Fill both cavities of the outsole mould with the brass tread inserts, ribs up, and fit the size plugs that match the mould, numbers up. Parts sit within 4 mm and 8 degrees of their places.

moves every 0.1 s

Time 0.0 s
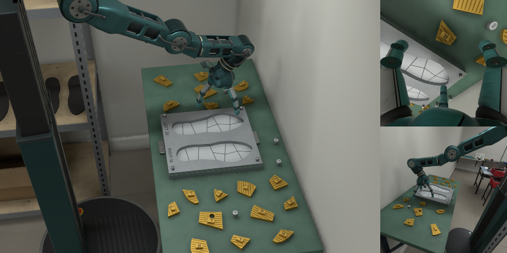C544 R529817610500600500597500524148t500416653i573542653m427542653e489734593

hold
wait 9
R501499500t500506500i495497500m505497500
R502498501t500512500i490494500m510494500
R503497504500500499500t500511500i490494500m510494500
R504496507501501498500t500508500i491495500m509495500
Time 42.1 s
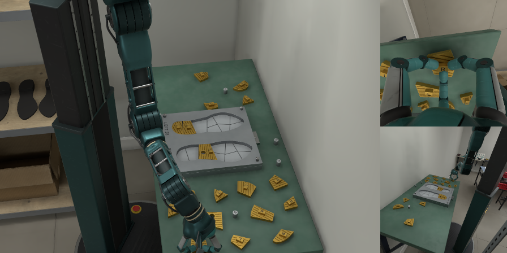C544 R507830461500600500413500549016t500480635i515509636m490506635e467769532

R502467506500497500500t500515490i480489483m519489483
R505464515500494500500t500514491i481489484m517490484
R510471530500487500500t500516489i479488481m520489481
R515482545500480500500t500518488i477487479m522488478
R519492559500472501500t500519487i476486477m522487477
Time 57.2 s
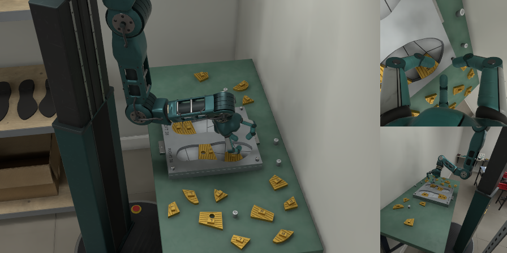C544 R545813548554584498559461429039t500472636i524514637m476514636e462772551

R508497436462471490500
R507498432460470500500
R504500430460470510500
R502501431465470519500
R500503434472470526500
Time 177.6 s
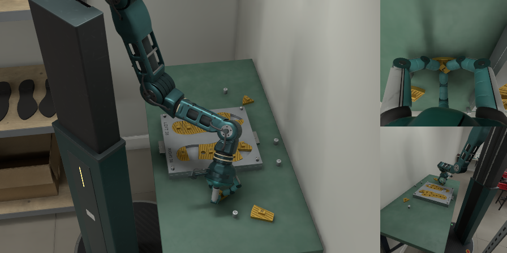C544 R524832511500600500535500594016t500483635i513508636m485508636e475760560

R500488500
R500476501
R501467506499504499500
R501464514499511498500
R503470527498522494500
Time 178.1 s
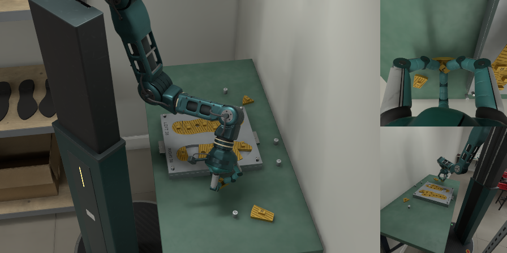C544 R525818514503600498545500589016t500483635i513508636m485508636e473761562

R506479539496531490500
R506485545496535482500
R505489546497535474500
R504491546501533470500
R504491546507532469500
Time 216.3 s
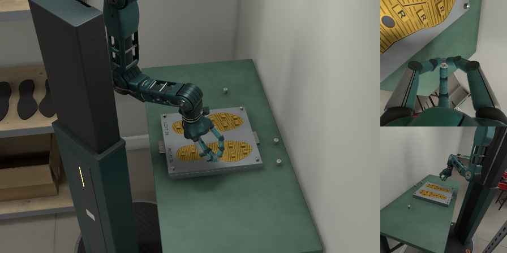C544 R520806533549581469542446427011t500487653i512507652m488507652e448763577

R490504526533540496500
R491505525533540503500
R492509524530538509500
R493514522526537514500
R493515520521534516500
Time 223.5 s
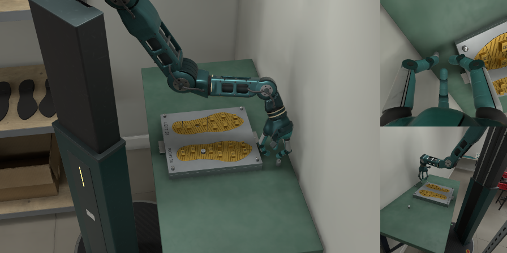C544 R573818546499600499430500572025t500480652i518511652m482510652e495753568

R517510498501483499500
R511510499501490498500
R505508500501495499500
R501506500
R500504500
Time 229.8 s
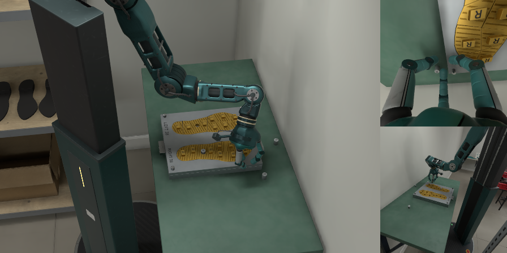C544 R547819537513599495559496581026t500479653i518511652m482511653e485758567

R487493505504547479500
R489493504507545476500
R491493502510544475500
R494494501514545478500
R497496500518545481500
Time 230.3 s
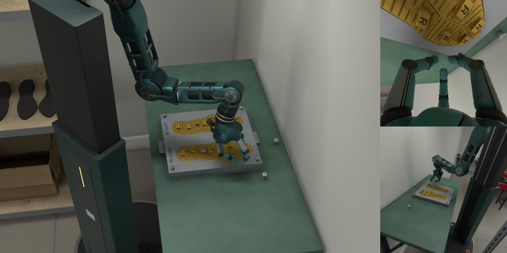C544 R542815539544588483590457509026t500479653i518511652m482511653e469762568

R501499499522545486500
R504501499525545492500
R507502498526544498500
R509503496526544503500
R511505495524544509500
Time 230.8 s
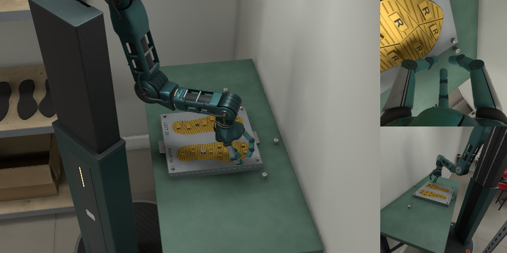C544 R544816538541590483554462425026t500479653i518511652m482511653e472761564

R513507495523544514500
R515507495520545515500
R516507494517547515500
R517506494513549512500
R518504493509549509500
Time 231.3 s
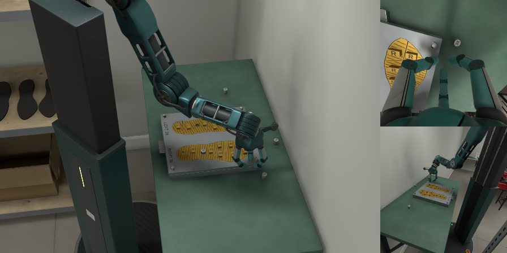C544 R552820535508600496479498402026t500479653i518511652m482511653e487755553

R518503493505548506500
R518502494502545503500
R516502495501539501500
R514502496500533500500
R510502496499526500500
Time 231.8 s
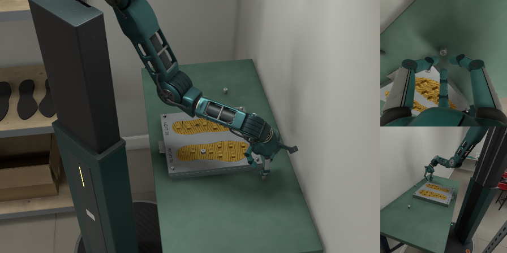C544 R560821532500600501417500445026t500479653i518511652m482511653e489754553

R508502497499519499500
R505502498499512499500
R502502499500506500500
R500502500500502500500
R500502500
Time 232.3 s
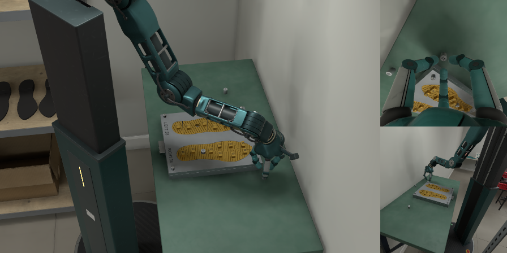C544 R563822531500600501407500463026t500479653i518511652m482511653e489754554

R500502500
hold
hold
hold
R500507500
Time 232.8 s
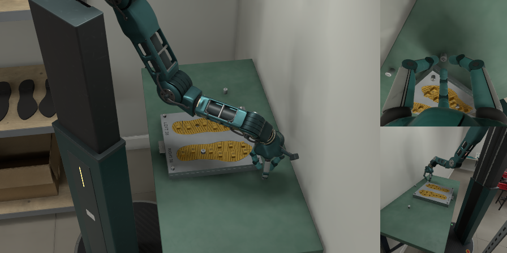C544 R563823531500600500407500463026t500479653i518511652m482511653e489754554

R501514499
R501514499
R500510500
R500506500
R500503500
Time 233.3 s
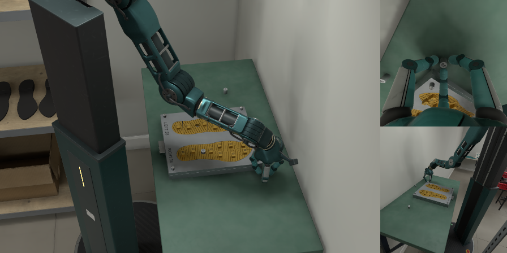C544 R563828530500600500407500463026t500479653i518511652m482511653e490753554

hold
hold
hold
Rt500503500i498499500m503498500
Rt500505500i496498500m505497500
Rt500505500
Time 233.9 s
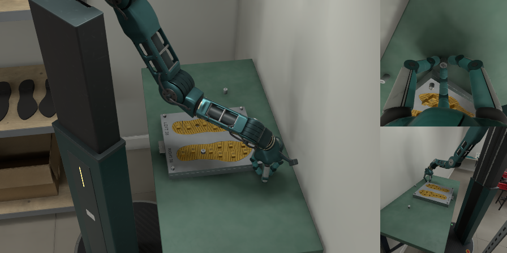C544 R563829530500600500407500463019t500483653i516509652m485509653e490753554

Rt500505500i496498500m505497500
Rt500505500i496498500m505497500
Rt500501500i496498500m501499500
Rt500502499i498499499m503498498
Rt500506497i494497496m507496495
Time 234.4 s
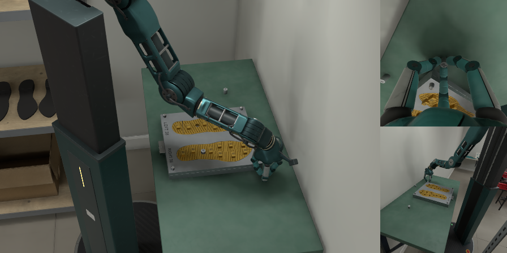C544 R563829530500600500407500463013t500486653i513508653m487507653e490753554

R500499500i494496496m508495496
R500489500
R500478501
R497471502499496500500
R493470505499490500500t500506497i493496497m507496496
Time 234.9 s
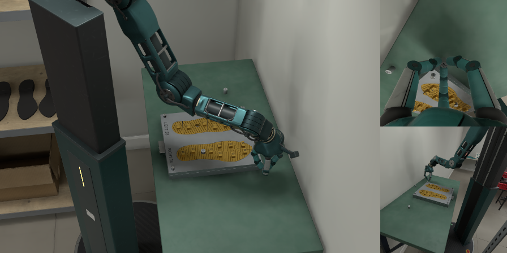C544 R562819531500600499409500459012t500486653i513508652m488507653e488755555

R487475510500480500500m508495496
R479484515500470499500t500507497i492495496m509495495
R473491519499461498500i491495495m510494495
R469495521497455496500
R468496522495452493500t500507496
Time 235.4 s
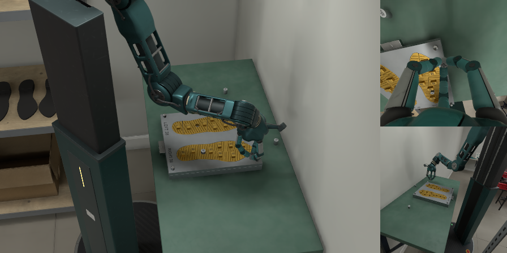C544 R550812540507600497452500412011t500487652i513507652m488507653e481758558

R468496522492452490500
R470494522489454486500
R471493520486456483500
R472493519482458482500
R473493518479459482500
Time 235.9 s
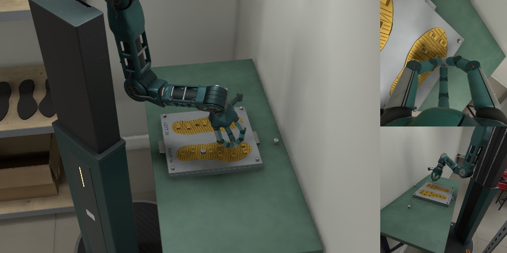C544 R536808551540591488528475407011t500487652i513507652m488507653e462763569

R474494518477458486500
R475496518476458490500
R477498518475458495500
R478499518474458499500
R480499518473458502500
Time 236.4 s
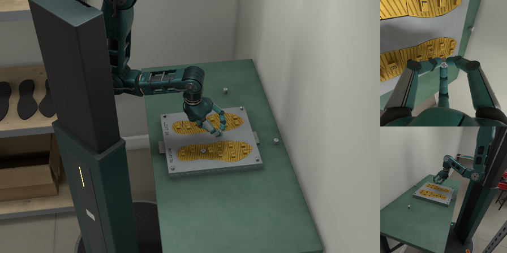C544 R524806561559580490575441470011t500487652i513507652m488507653e441762576

R481500518473458504500
R483501517475458505500
R485501517476458507500
R487502517476458509500
R489503517478457511500
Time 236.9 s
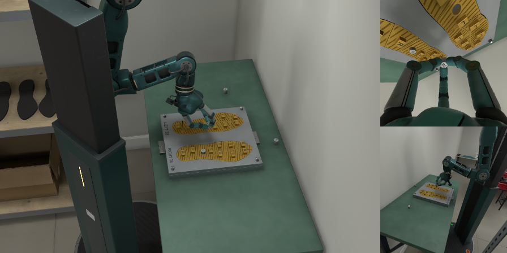C544 R515807570553585498570457557011t500487652i513507652m488507653e433761569

R490504517480457512500
R491505518481456514500
R492508518483456515500
R493511517486457516500
R494512517488459515500
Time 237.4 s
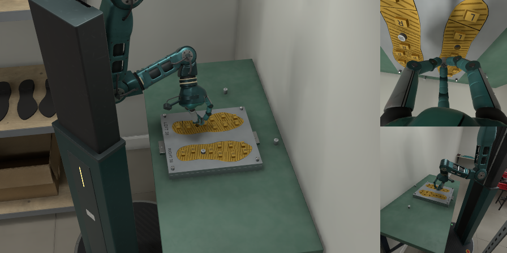C544 R511812580526596504510494599011t500487652i513507652m488507653e439761564

R494511516490461514500
R495509513493466512500t500506498i493495496m508495495
R496508511495472510500t500505498i494496497m507496496
R497507508496479509500i494496497
R498506506497486508500i494496497
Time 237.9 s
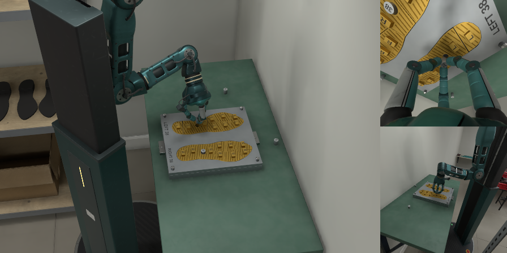C544 R508816586504600501459501591011t500486652i513508652m488507652e443762564

R499505504499492505500i494496497
R499504502500496503500
R499503500
R500502500
R500502500
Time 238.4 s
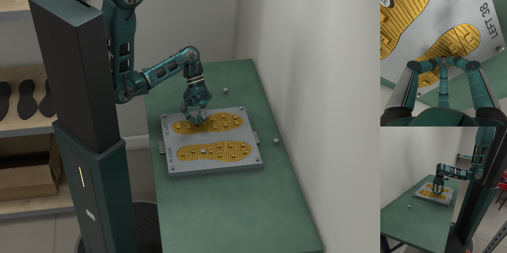C544 R507818587500600500454500589011t500486652i513508652m488507652e444762565

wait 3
R500500500
hold
hold
R501501500499500500500
R502503500
R501504500
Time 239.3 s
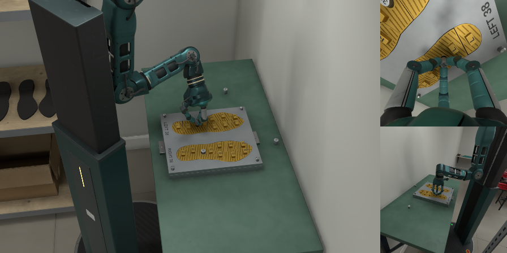C544 R508819587500600499454501589011t500486652i513508652m488507652e445763566

R500504500
R500503500
R500503500
R500504500
R500505500i494495497
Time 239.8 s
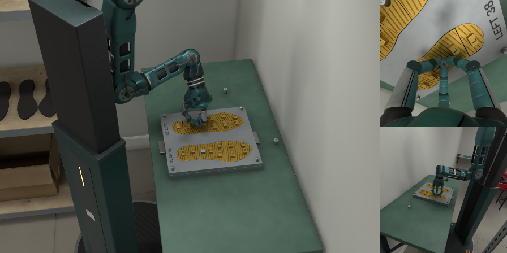C544 R508821587500600499454501589011t500486652i513508652m488507652e445763566

R500505500i494495497
R500504500i494495497m506496497
Ri494495497
Ri493495496m507496497
Rt500506497i492494495m508495496
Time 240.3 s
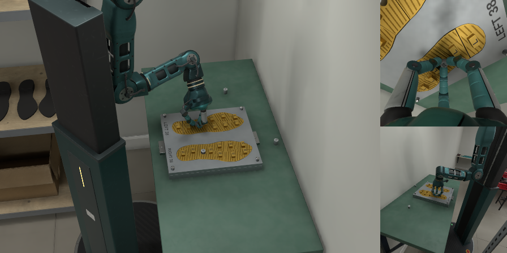C544 R508823587500600500454501589011t500486652i513508652m489507652e445763566

Rt500507497i491493495m509495495
Ri491493495
Ri491493495
R501502500t500505498i494495497m507496497
Rt500502499i498498499m502499499
Rt500499500i501500500m499500500
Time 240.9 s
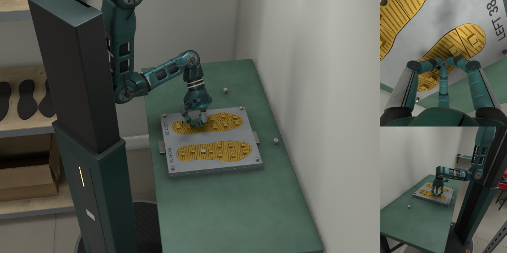C544 R508823587500600500454501589012t500486652i513508652m488507652e445763566

Rt500498500m499501500
Rt500498500i502501500m498501500
R500501500t500497500i502501500m497502500
R500499500t500494500i505503500m494503500
R500496500t500494501i506503501m494504501
R500493500i506504501m494503501
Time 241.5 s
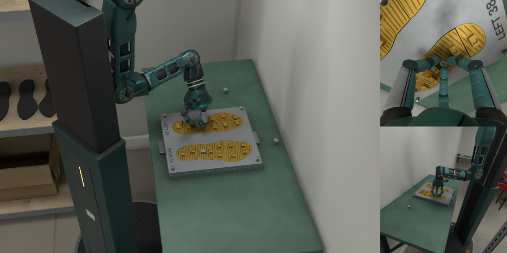C544 R508822587500600499454501589022t500480652i517510652m484509652e445763566

R501485501t500499500i505503501
R502476503500498500500i500500501m499501500
R505467512500492500500i498499500m501499500
R507464523500485501500
R506465536500476501500
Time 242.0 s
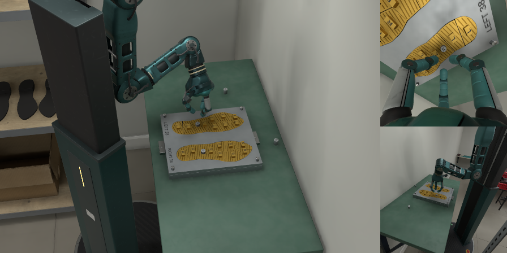C544 R510808592500600500444500583026t500479652i519511653m481511653e448763567

R500470545500468500500i499499500
R481475545500462500500
R463480537500460501500
R454486521501464501500
R454490505501471501500
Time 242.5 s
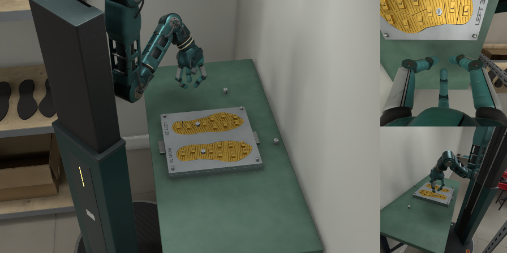C544 R499796612501600499405501532025t500479652i518510653m482511653e451763565

R462494496501479501500
R473498494501485501500
R484500495501491501500
R492500498500495501500
hold
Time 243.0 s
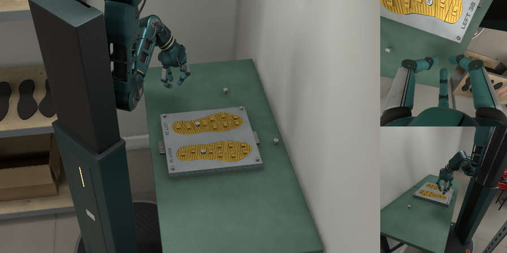C544 R486794610500600499400501507025t500479652i518510653m482511653e449761554

R499501500
hold
hold
hold
hold
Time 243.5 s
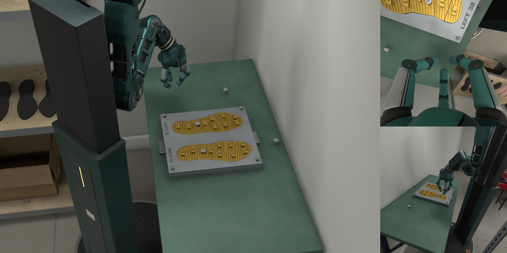C544 R485794610500600499400500507025t500479652i518510653m482511653e449761554

hold
hold
hold
hold
hold
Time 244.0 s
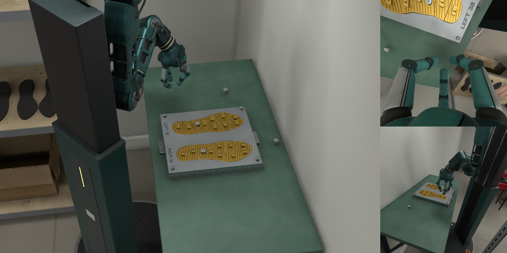C544 R485794610500600499400500507025t500479652i518510653m482510653e449761554

hold
hold
hold
hold
hold
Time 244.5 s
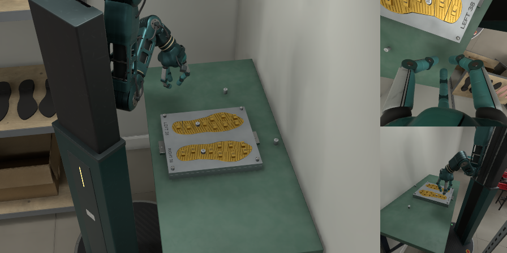C544 R485794610500600499400500507025t500479652i518510653m482510653e449761554

done
